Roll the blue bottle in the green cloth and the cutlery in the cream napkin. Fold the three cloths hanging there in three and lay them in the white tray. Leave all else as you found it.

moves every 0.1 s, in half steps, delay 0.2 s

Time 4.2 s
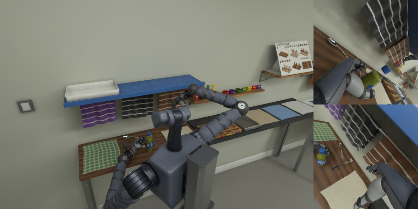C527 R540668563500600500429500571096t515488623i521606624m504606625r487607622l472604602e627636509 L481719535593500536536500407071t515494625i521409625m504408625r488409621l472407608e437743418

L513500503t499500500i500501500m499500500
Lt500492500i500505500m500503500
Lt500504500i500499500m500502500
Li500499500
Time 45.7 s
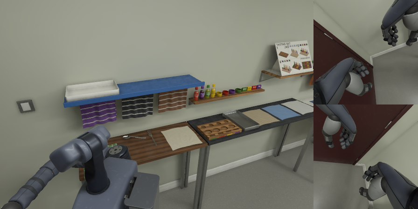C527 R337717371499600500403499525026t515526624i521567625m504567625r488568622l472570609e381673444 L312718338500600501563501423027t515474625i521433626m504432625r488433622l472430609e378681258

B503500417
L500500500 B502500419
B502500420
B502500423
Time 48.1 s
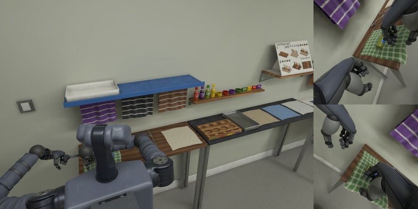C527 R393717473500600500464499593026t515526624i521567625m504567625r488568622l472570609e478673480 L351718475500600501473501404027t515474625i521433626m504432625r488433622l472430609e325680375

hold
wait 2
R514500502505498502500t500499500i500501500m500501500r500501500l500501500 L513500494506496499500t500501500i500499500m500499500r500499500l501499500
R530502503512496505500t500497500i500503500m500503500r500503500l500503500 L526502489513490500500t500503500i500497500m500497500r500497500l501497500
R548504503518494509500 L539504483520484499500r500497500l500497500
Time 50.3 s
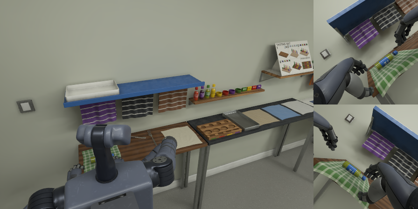C527 R431727480459569560463427558053t514513624i521581625m504581625r487581622l472584610e520683481 L386726465491568573509573432052t515487625i521420626m504419625r487419622l472417610e348716345

R520526504527494518500t500498500i500502500m500502500r500502500e530544470 L520528499531498505500m500498500r500498500
R513530503525496519500e514550469 L516532501532498506500i500499500
R506532504528496520500t500499500e505552469 L514534502534500506500m500499500
R503536501528498520500e497558466 L511534504536500505500
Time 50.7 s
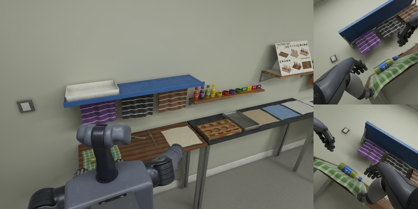C527 R436732482448548570471413539058t515510624i521583625m504583625r487584622l472587610e530692475 L391732464488549587507587452059t515490625i521416626m504417625r487416622l472413610e363725339

R503536501526500521500e488556466 L509534505533502504500
R501530502520500517500e483542475 L506528504524502504500
R501520502512500510500 L504518503517500503500
R500510500506500504500
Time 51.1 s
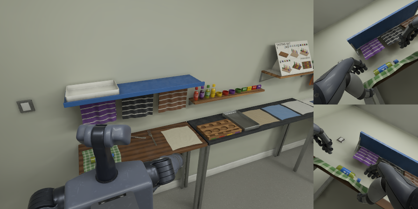C527 R437738482441525577485403520059t515509624i521584625m504584625r487584622l472587610e529704468 L394739465487525596503597475060t515490625i521416626m504416625r487415622l472414610e365728345

L500502500
R499500498500500500500
hold
R498500501 L499500503
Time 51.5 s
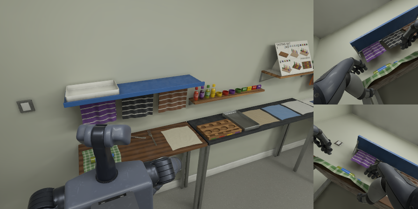C527 R437741483440517578489402513059t515509624i521584625m504584625r487584622l472587610e527707466 L394741466487517598502598483060t515490625i521416626m504416625r487415622l472414610e366729349

R493498508 L498500510
R487498515498500501500 L498498519500502500500
R486498518 L498498523
R486498518 L498500523
R485500519 L498500523
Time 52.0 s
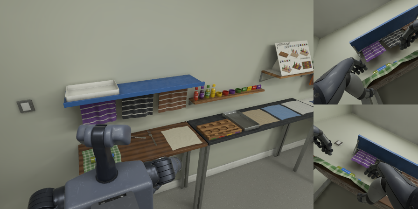C527 R436741484440518578489402514059t515509624i521584625m504584625r487584622l472587610e526707466 L394741468488517598502598483060t515490625i521416626m504416625r487415622l472414610e366729350

R486500518t500501500i500499500r500498500l500498500 L497498521t500498500i500502500m500503500r500503500l500502500
R493498508t500507500i500496500m500498500 Lt500493500i500503500m500502500
R498496501t500504500m500497500r500497500 Lt500498500m500503500r500503500
Rt500506500m500498500r500496500l500497500 L501498497t500497500r500503500l500503500
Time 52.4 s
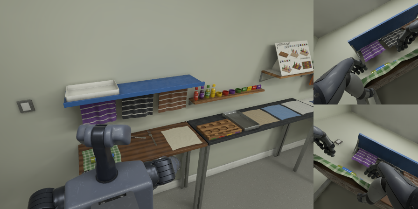C527 R433741488440518578490402514059t515509624i521584625m504584625r487584622l472586610e524707467 L394741473488517598502598483059t515490625i521416626m504416625r487416622l472414610e366730354

R501498497t501514498i499492499m500495499r500494500l500494500 L501496497t501488498i500507499m500505499r500505500l500506500
R501498497t500503500i500496500m500495500l500497500 L501496497t500500499i500502500m500502500l500504500
R501498497t500502500i500496500m500495500r500495500l500497500 Lt500492499i500506500m500504500r500506500l500505500
R501496497t499498501i500498501m500496501l500497500 L502498499t499500500i500503500r500503500l500501500
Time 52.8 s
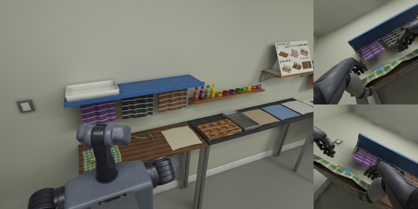C527 R433740488440518578490402514047t515518624i521579625m504581625r487579622l472581610e524707467 L394740473488517598502598483049t515484625i521420626m504420625r487420622l472419610e366730354

Rt500503500i500499500m501500500r500496500l500494500 L501498497t500497501i500505500m500505500r500505500l500503500
R502498499t501513497i500494499m500497499r500496500l500495500 L501498497t500498501i500504500m500505500r500504500l500503500
R502498499t500504500i500495500m500495500r500494500 L501498497t500497500i500505500m500505500r500505500
R501496497t499502500l501496500 L502496499t500496500i500505500m500505500r500504500l500503500
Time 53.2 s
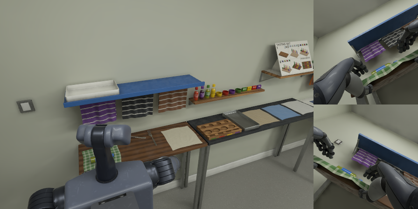C527 R433740488440518578490402514040t515520624i521574625m504576626r487575622l472578610e524707467 L394740473488517598502598483040t515479624i521425625m504423625r487425622l472422610e366730354

Rt499499502i500497501m500496501r500495500l501495500 L502496499t500496500i500505500m500505500r500505500l500504500
R501498497i500496500m500495500 L501496497t500496500i500504500m500505500
R501498497t500503500i500495500m500494500r500495500l500495500 Lt500496500i500505500m500505500r500505500l500504500
R501498497t500505500i500495500m500494500l500495500 L501498497t500496500i500504500m500505500r500504500l500505500
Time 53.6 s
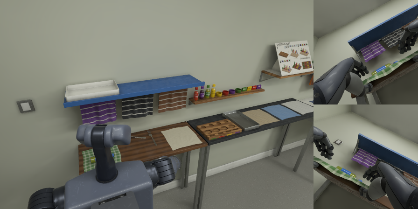C527 R433739487440518578490402514029t515526624i521569625m504571626r487568622l473571610e525707467 L394739472488518598502598483029t515475624i521432625m504431625r487432622l472427610e366730354

R502496499t500505500i500495500m500494500r500495500l500494500 Lt500496500i500505500m500505500r500506500l500505500e508502494
Rt500504500i500495500m500495500 L501498497t500496500i500504500m500505500r500504500l500506500
R501498497t500505500i500495500m500494500r500495500l500495500 L501496497t500496500i500506500m500505500r500505500l500506500
R501498497t500505500i500495500 Lt500496500m500505500l500506500
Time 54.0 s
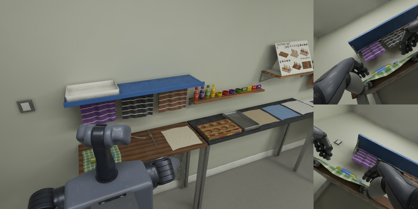C527 R433738487440518578490402514018t515530625i521563625m504564626r487563622l473565610e525706467 L394739472488518598502598483019t515471624i521437626m504437625r487437622l472432610e366730353

R501498497t500504499i500498499m500498499r500494500l500494500 L500498500t500496500i500506500m500505500r500506500l500507500
R499496498t501513496i500493498m500496498r500493500l500493499 L501498497t500495500i500506500m500505500r500506500l500507500
Rt500504500i500495500m500495500 L501496497t499495500i500506500m500505500r500506500l501507499
R502498499i500498501r500494499l500494500 Lt499495500i500506499m500505500r500506500l501507499
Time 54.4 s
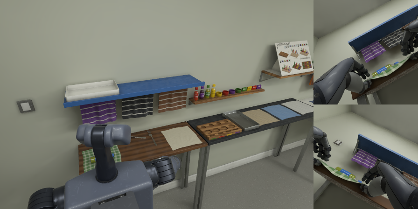C527 R433738486440518578490402514007t515536624i521557625m504558625r487558622l472560610e525706467 L394738471488518598502598483008t516466624i521443626m504443625r487443622l472440610e367730352

Rt499500502i500497501m500496501r500494499l500495500 Lt500495500i500506499m500505500r500506500l500506500
R500500500t500503501i500495500m500495500l500495500 Lt500495500m500505500
Rt500505500i500494499m500494500 Lt500493500m500505500l500503500
Rt500507499i500493498 Lt501492499m500501499
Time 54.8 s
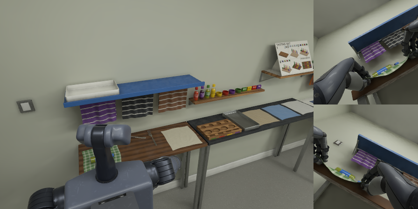C527 R434737486440518578490402514000t515540624i521554626m504553626r487550621l472552609e526706467 L394738471488518598502598483000t515462625i522449626m504449626r487450622l472449609e367730352

Rt501510497m500497498 Lt502481493i498510496m500505497
Rt502522491i498487495m501494496 Lt504470487i497516493m501509495
Rt504532485i497482492m501491495 Lt505464482i497520491m501511495
Rt504534483i497480491m501490495 Lm501510495
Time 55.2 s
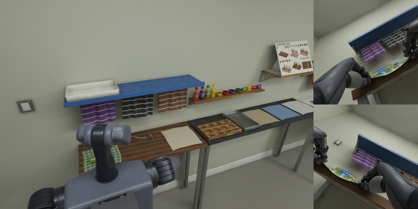C527 R433738486440518578490402514000t515540626i522552626m504550627r487547621l472549609e526706467 L394738471488518598502598483000t514461626i521450626m504450626r487453622l472451609e367730352

hold
hold
hold
hold
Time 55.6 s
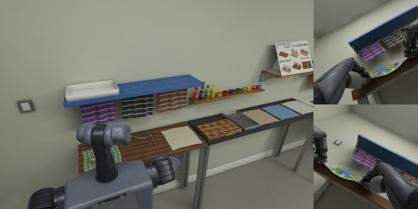C527 R433738486440518578490402514000t514543625i522550625m504550626r487547621l472549609e526706467 L394738471488518598502598483000t514459625i522451625m502452626r487453622l472451609e367730352

hold
R499490503496500496500 L499492503495500498500
R498480505490498494500 L496480506487500497500
R496470511484498490500e520464519 L495470509480502496500
R495462513482498486500e525454523 L495464512476504496500
R495462513480496486500 L495462513475504494500
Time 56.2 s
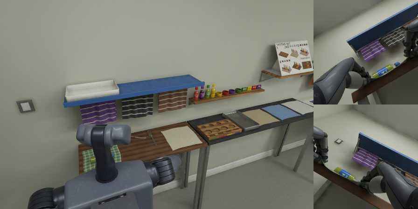C527 R433735487440524576486403519000t514543625i522550626m504550626r487547621l472549609e527704468 L394735472488524596504597476000t514459625i522451625m502452626r487453622l472451609e366729350

R494464514480496486500 L494464514475504494500
R495466516480496486500 L494466514478504495500
R495470516482496486500 L494468514479504495500e498502510
R493472517480496487500 L493468517479502495500
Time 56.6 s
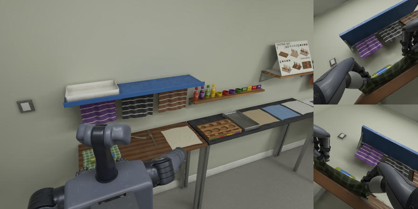C527 R432728490442542570475409533000t514543625i522550626m504550626r487547621l472549609e533695472 L393728475492542590506591458000t514459625i522451625m502452626r487453622l472451609e369730346

R490470521480496486500 L492470520475502494500
R491472522480496486500e510452515 L491474522473504495500
R492472524478498486500e507452514 L491476522473504495500
R492474524478498486500e506454513 L492478524474504493500
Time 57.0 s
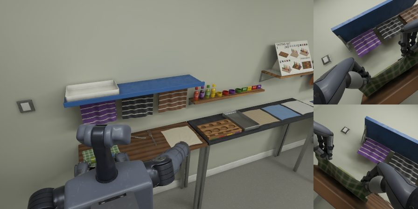C527 R430722494445558561465418546000t514544624i522550626m504550626r487547621l472549609e537686475 L391721479496557582508582443000t514459625i522450625m502452626r487453622l472451609e362727352

R491478522478496486500e504454512 L492480524474504493500
R490482525478496486500e499454512 L489484523472504494500
R490484525478498486500 L489484523472504494500
R490486525478498486500 L490486525474504493500
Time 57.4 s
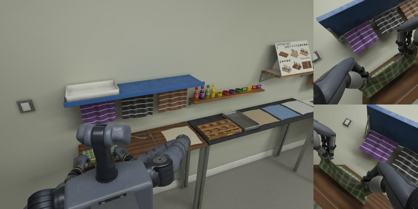C527 R429717499450572548456431558000t514544624i522550626m504550627r487547621l472549609e538676478 L390717484501572570510569429000t514458625i522450625m502452626r487453622l472451609e347717366

R490486525478498486500 L489488528477504494500
R489488528478498486500 L489488528475504494500
R489490528478498486500 L488490526474504493500
R489494528478500486500 L488492526476504492500
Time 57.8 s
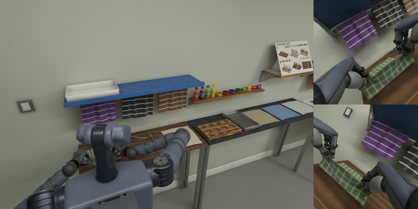C527 R427715504457584535449446567000t514544624i522550626m504550627r487547621l472549609e537666480 L387715489506584555510554416000t514458625i522450626m502452626r487453622l472451609e341708377

R490496525478500486500e477452511 L491496527476504492500
R490498525478498486500 L491498527474504493500
R491500527478498486500 L491498527475502494500
R490504525476500487500 L490502525475502494500
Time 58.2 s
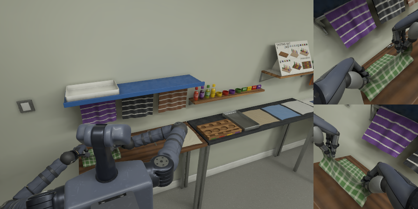C527 R425714509466592519444464574000t514544624i522550626m504551627r487547621l472549609e533657483 L385714494513592537510536407000t514458625i522450626m502452626r487453622l472451609e338700387

R488504526477500489500 L490506525474502493500
R488506526477500489500e460454504 L488506526476500492500
R490508525478498486500e453456503 L490506525477500494500
R492510524478500486500 L490510525475500494500
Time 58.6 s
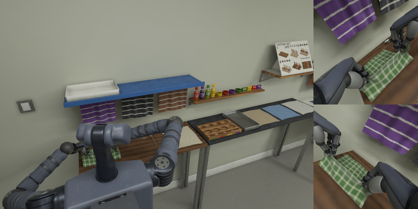C527 R422715514474597502441482578000t514544624i522550626m504551627r487547621l472549609e527648484 L383715499518597519510517402000t514457625i522450626m502452626r487453622l472451609e339694396

R491512522476500487500 L492514524474500493500
R491516522476500487500 L493518521476500492500
R492522520478500486500 L493520521477500494500
R493526517478502486500 L492524520475500494500
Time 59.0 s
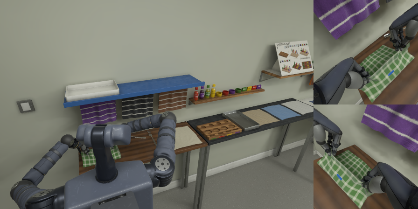C527 R421717519483598485439502579000t514544624i522550626m504551627r487547621l472549609e517641485 L382718504523597500510498401000t514457625i522450626m502452626r487453622l472451609e342690406

R492528515479502488500 L493528517475500494500
R495526512482500491500 L495524513480498496500
R497518508488500493500 L497518508487498497500
R499508503494500496500 L499508503493500499500
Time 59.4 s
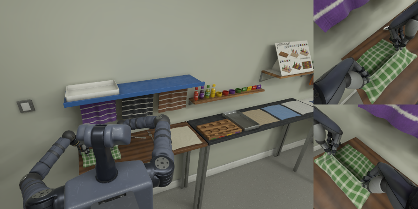C527 R419723523492595469441520578000t514544624i522550626m504551627r487547621l472549609e508646486 L380723507527594482509479403000t514457625i522450626m502452626r487453622l472451609e348687415

L500502500
R500500500500500500500
R500500500
hold
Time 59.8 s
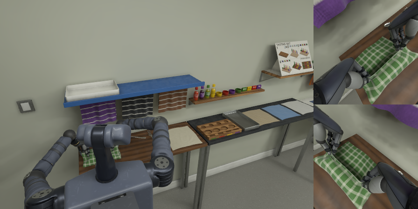C527 R419725523494593465441525577000t514544624i522550626m504551627r487547621l472549609e505650487 L380725508528593478509474404000t514457625i522450626m502451626r487453622l472451609e351686418

hold
hold
R499502503497500499500 L499504503497500499500
R498508505496500497500 L496508506495500498500
R496512506496500496500 L497510508495500498500
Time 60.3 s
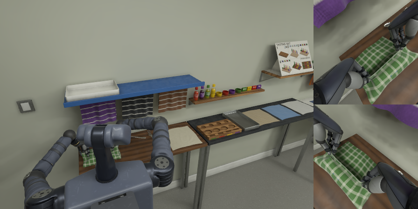C527 R419725523495593465442526577000t513544624i522550626m504551627r487547621l472549609e505650487 L380725508528593478509474404000t514457625i522450626m502451626r487453622l472451609e351687418

R497510508494500496500 L497510508494500501500
R497508508494500496500 L497508508494500501500
R496510506496500496500 L497508508496500500500
R496510506496500497500 L497508508496500500500
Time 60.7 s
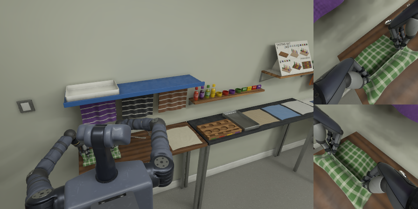C527 R418727525497592461442530576000t513544624i522550626m504551627r487547621l472549609e502652487 L379727509529592473509469405000t514457625i522450626m502451626r487453622l472451609e353686420

R496508506496500497500t505530485 L496508506496500500500t504469484
R496506506t504522490i497487494m500493495r500502501l500503500 L498506505t503477490i497514494m503506496r500498500l500497500
R498502505t503508497i498495498m500497497r500504501l500504500 L498502505t502490496i498506497m502502497r500496500l500496500
R498498505t502491500i499504499m500508499r500510500l499511501 L496498506t501507500i499496499m501491499r500489500l499487501
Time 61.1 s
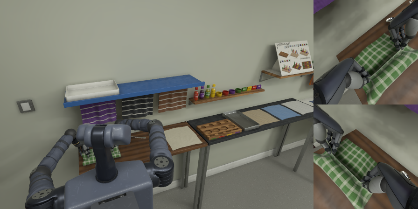C527 R418729526499591458443534575000t513544624i522550626m504551627r487547621l472549609e498655487 L379729511529591470509466406000t514457624i522449626m502451626r487453622l472451609e356684423

R498498505t503494501i501503500m501502499r500506500l500505500 L498498505t502504500i500498499m501497499r500495500l500495500
R498498505t504486500i501513500m501509498r500507499l502506499 L498498505t502513500i500490499m501490499r500490500l500490500
R498498505t502493500i501507499m500503499r500504500l501504500 L498498505t501506500i500494500m501496500r500497500l501497499
R498498505t500492500i501508499m500507500r500509500l500507500 L498498505t500509500i500491500m500492500r500492500l500493500
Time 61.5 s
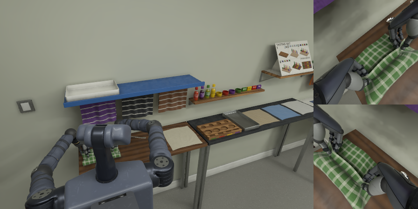C527 R417729527499591458443534575001t514539624i520554626m504556626r487555622l472557609e497656486 L378729512529591470509466406000t515461624i521446625m504445625r487445622l472442610e357684424

R498498505t499497500i500502500r500506501l499507500 L498498505t500504500i500496500m500496500
R498498505t499495500i500505500m500506500r500507500l500508500e488496499 L498498505t500506500i500494500m500494500r500493500l500493500e505498502
R498498505i500503500m500504500 L498498505e504492507
R496490506t500497500r500503500 L498490505e502486508
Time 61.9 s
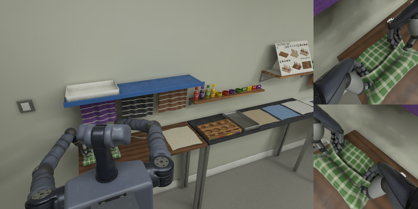C527 R417729528499591458443534575018t515531624i521563625m504563625r487563622l472564609e495656486 L378729513529591470509466406018t515470624i521437625m504437625r487437622l472435609e358683425

R498482505 L498480505
R498476505 L498476505
R498476505 L497476504
R497476504 L498478505
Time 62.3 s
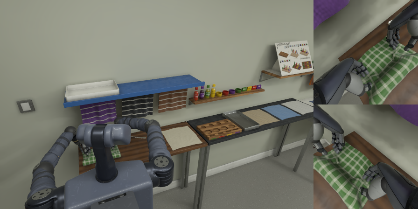C527 R416726530499591458443534575024t515527624i521566625m504566625r487567622l473569609e494655486 L377726515529591470509466406024t515473624i521433625m504434625r487433622l472431609e359681427

R498476505 L498478505
R496476506 L498476505
R498480505 L498478505
R499488503 L499486503
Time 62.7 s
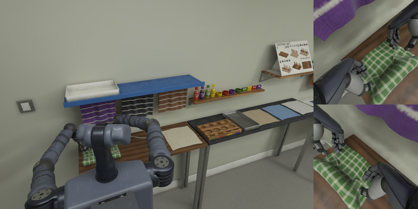C527 R416721531499591458443534575024t515527624i521566625m504566625r487567622l473569609e493653486 L377721516529591470509466406025t515473624i521433625m504434625r487433622l472431609e359678428

hold
hold
hold
R515494499505500502500 L505494497504498504500t500502500i500499500m500498500r500498500l500498500
R533488499511500504500 L515488495512496507500t500505500i500495500m500495500r500495500l500495500
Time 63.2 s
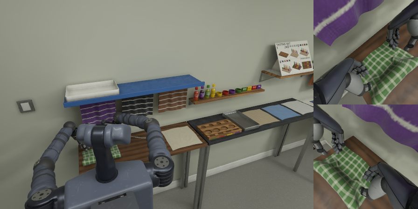C527 R416719532499591458443534575024t515527624i521566625m504566625r487567622l473569609e493652486 L377719516529591470509466406025t515473624i521433625m504434625r487433622l472431609e360676429

R550480498517500507500 L524486490519494511500m500495500
R559478493520500508500e589460499 L531486487523492515500t500504500i500496500m500496500r500496500l500496500
R563478491522502509500e592460493 L533488486526492516500t500505500i500496500m500495500r500495500l500495500
R564480489522502509500e591464486 L533492486528492515500i500496500
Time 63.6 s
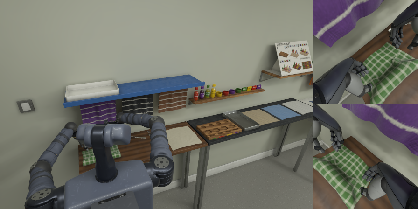C527 R422717532497594465442527577024t515527624i521566625m504566625r487567622l473569609e503648487 L379717516525594479513475404032t515477624i521430625m504430625r487429622l472427609e356679425

R563482487523500511500e587468482 L535494485528492515500t500506500i500494500m500494500r500494500l500494500
R564484484522500509500 L537498484528492515500t500504500i500496500m500497500r500497500l500497500
R562488481521502505500 L539502483526490516500t500507500i500493500m500493500r500493500l501495500
R559490480520504504500e574498475 L541508484526490516500t500504500i500497500m500497500r500497500l500497500
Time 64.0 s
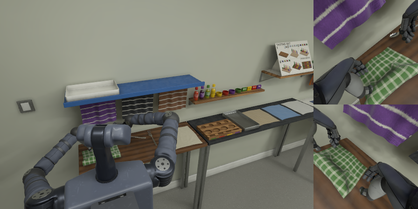C527 R435712530489598482442508581024t515527624i521566625m504566625r487567622l473569609e523640484 L386715514514599500521497402042t515482624i521425625m504424625r487424622l472422609e350684418

R557490476519506502500e572506474 L543518483526488516500t500507500i500493500m500493500r500492500l500493500e510526493
R558492474518506500500 L545526482524486517500t500503500i500497500m500497500r500497500l500497500
R557492472517506498500 L541532484525486519500t500508500i500492500m500492500r500492500l500493499
R557494470517506498500 L534538488524486517500t500503500i500498500m500497500r500498500l500498500
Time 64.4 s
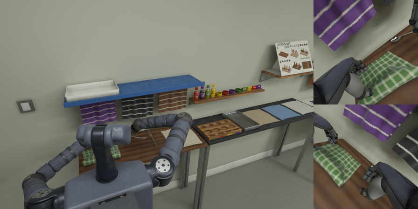C527 R447710527486599496444495582024t515527624i521566625m504566625r487567622l473569609e540638478 L393716511502598519527517405053t515487624i521419625m504419625r487419622l472417609e350690415

R555496471517506498500 L520544495520490513500t500506500i500495500m500494500r500495499l500495499
R554500474513504496500 L505548502511496508500i500497500m500497500
R539500481509502496500 L496542506504498504500
R523500489507502496500 L496530506
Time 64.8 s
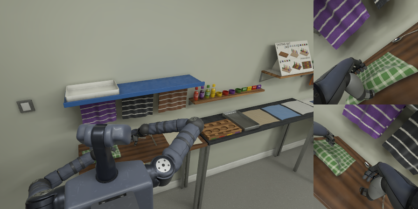C527 R461708520487598512448483584024t515527624i521566625m504566625r487567622l473569609e554642470 L401725509486592537533539414067t515494624i521413625m504412625r487412622l472410609e356698414

R511500495 L497514504
R504502498 L498504501
hold
Lt501500500
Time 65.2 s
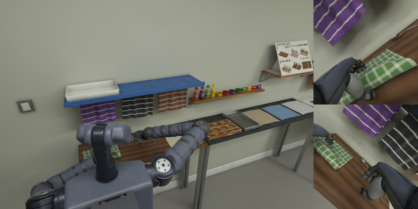C527 R467708517489598518449479583024t515527624i521566625m504566625r487567622l473569609e560645466 L401731510484591539533542415072t514497624i521410625m504410625r487410621l472408608e358701413

Lt500499500i500501500r500502500l500502501
L500502500t500493500i500504500m500502500
L502502499502500499500t501485500i500508500m500504500e496496502
Lt501478499i500512500m500507500
Lt500504500i500499500m500501500
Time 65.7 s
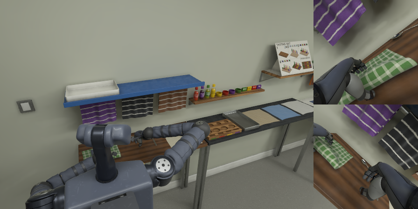C527 R467709517489598518449479583024t515527624i521566625m504566625r487567622l473569609e560645466 L401731510485591539533542415066t515493624i521412625m504411625r487411621l472410609e358701413

hold
Li500493500
Lt500498500i500503500m500503500r500503500l500501500
Lt500495500i500505500m500505500r500506500l500504500
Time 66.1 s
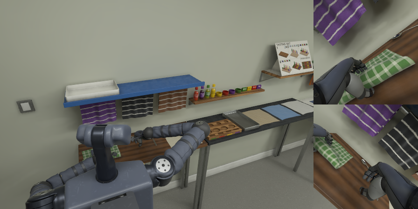C527 R467709517489598518449479583024t515527624i521566625m504566625r487567622l473569609e560645466 L401731510485591539533542416063t515491624i521414625m504413625r487411621l472410609e357701413

Lm500505500l500504500
Lt500496500i500505500m500505500r500505500l500505500
Lt500496500i500505500m500505500r500505500l500505500
Li500505500m500505500r500505500l500505500
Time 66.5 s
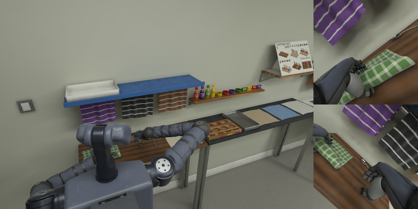C527 R467709517489598518449479583024t515527624i521566625m504566625r487567622l473569609e560645466 L401731510485591539533542416055t515488624i521418625m504418625r487417621l472415609e357701414

Lt500496500i500505500m500505500r500505500l500504500
Lt500496500i500505500m500505500r500505500l500505500
Li500505500m500505500r500505500l500505500
Lt500495500i500505500m500506500r500504500l500504500
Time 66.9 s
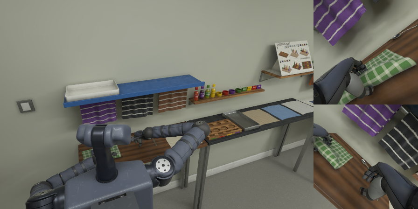C527 R467709517489598518449479583024t515527624i521566625m504566625r487567622l473569609e560645466 L401731510485591539533542416046t515484625i521424625m504424626r487423621l472421609e357701414

Li500506500r500504500l500505500
Lt500499499m500507499r500505500l500505500
Li500507499m500502499l500505500
Lt500491499i500505499m500503499r500506500l500504500
